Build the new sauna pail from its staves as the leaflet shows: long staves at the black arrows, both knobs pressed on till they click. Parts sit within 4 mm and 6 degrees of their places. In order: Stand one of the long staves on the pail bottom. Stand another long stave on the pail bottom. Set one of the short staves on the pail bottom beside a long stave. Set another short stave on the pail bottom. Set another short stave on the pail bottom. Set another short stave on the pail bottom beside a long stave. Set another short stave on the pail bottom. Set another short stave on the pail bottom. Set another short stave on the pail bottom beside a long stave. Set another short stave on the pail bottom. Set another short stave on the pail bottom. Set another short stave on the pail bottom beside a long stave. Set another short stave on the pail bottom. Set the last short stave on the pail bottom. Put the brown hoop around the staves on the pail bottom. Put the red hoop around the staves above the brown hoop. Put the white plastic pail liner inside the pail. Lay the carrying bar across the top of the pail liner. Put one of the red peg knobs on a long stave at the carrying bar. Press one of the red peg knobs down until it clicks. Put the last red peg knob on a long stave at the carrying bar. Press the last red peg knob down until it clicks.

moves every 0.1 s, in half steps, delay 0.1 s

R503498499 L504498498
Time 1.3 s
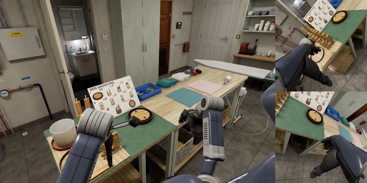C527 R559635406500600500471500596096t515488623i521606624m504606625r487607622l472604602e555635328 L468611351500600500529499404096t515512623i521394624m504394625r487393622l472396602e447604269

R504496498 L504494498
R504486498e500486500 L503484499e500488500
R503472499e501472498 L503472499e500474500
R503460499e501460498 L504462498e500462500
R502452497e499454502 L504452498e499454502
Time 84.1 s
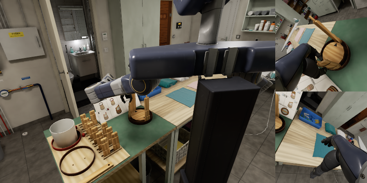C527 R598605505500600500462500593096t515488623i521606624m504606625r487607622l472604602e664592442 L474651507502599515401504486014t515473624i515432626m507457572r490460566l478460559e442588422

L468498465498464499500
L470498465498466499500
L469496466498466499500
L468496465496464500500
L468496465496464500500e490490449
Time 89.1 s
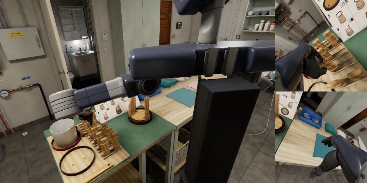C527 R598605505500600500462500593096t515488623i521606624m504606625r487607622l472604602e664592442 L415656451500600500563500422014t515473624i515432626m507457574r490460566l479461560e437568361

hold
hold
Lt500496500i500505500
Li500506500
Lt500496500i500506500
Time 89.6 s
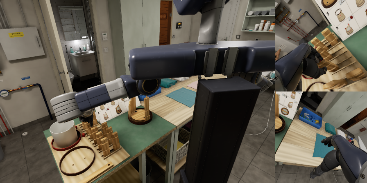C527 R598605505500600500462500593096t515488623i521606624m504606625r487607622l472604602e664592442 L415658451500600500563500423011t515472624i515434626m507457574r490460566l479461560e437570361

Lt500496500i501506500
Li501506500
Lt500496500i501506500
Lt500496500i501506500
Lt500499500i500503499
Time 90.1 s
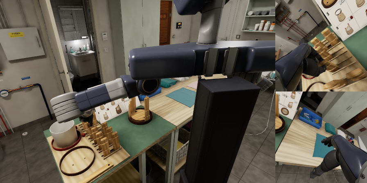C527 R598605505500600500462500593096t515488623i521606624m504606625r487607622l472604602e664592442 L415658451500600500563500423003t515467624i516442626m507457574r490460566l479461560e437570361

Lt500495498i501507497m500500499r500500498l500500499
Lt501492497i502509496m500500497r500500497l500500497
Lt501491497i501508497l501500497
Lt501490498i501508498m500500497r500500497
Lm500500497r500500497l501499497
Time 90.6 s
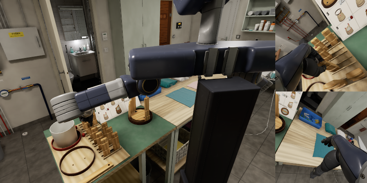C527 R598605505500600500462500593096t515488623i521606624m504606625r487607622l472604602e664592442 L415659451500600500563500423001t515467624i516444625m507456571r491460564l479461557e437570361

Lt501491498m500500497
Li502509497m500500497r499500497
L501496498m500500497r499500497l500500498
L506478499
L512458503500502500500m500500497r500499497l500500498
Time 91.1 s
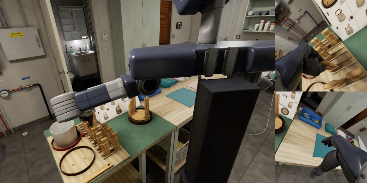C527 R598605505500600500462500593096t515488623i521606624m504606625r487607622l472604602e664592442 L415658451500600500563500423001t515466624i517444626m507456567r490460560l479460554e437570361

L523450512499504502500
L533450523501508503500e491468514
L531460534502516501500m500499498r500499499l500499499
L521472542502520501500
L512482545502522501500
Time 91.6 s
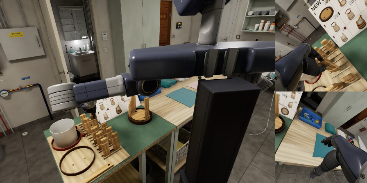C527 R598605505500600500462500593096t515488623i521606624m504606625r487607622l472604602e664592442 L421646457499600501556501417001t515466624i517444626m507456564r490459557l479460552e436561363

L507490542503522499500r500499499l500499499
L503496540503522499500
L503498540502524501500
L503496540503524502500e490470553
L503496540504522500500e492470557
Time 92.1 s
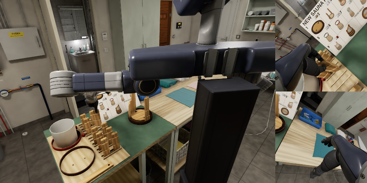C527 R598605505500600500462500593096t515488623i521606624m504606625r487607622l472604602e664592442 L423644469499600502538502408002t515466624i517444626m507455563r490458556l478458551e432554375

L503496540504522500500
L500496540503522502500
L500496540502522501500
L503496540502522501500t502492497r499499500
L505496536504522500500
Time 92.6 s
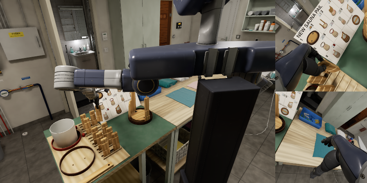C527 R598605506500600500462500593096t515488623i521606624m504606625r487607622l472604602e664592442 L423644481499600505518505402002t515466624i517444626m507455563r490458556l478458551e431553386

L506496535504522500500
L509498531503524499500
L512498529502524501500
L514496526503522502500e501526524
L517496522504522500500
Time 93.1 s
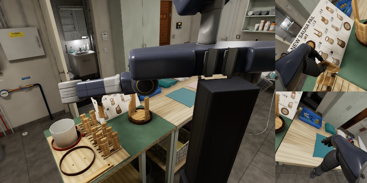C527 R598605505500600500462500593096t515488623i521606624m504606625r487607622l472604602e664592442 L425643492501600508493508401002t516466624i517444626m507455563r490457556l478458551e430568389

L519496519503522499500
L521496516503522499500
L523496512503522499500
L527498510503522499500
L529496507503522499500
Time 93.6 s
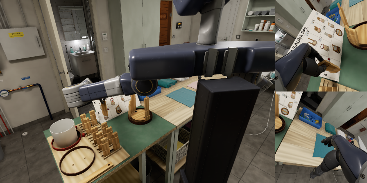C527 R598605505500600500462500593096t515488623i521606624m504606625r487607622l472604602e664592442 L430643497503599510474510404002t516466624i517444626m507455563r490457556l478458551e432575393

L534496503503524499500
L536496499503522499500
L537498497503522499500e501504513
L540496492501522498500
L542496489501522498500
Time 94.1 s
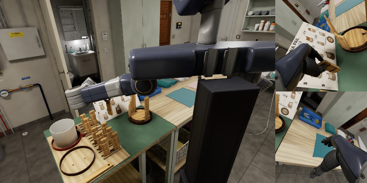C527 R598605505500600500462500593096t515488623i521606624m504606625r487607622l472604602e664592442 L440643498506599511452513413002t516466624i517444626m507455563r490457556l478458551e432579396

L545496488503524499500
L545498488503524499500
L546498487501522498500
L546496487501522498500t502491498i500508497
L544496487501522498500e501500510
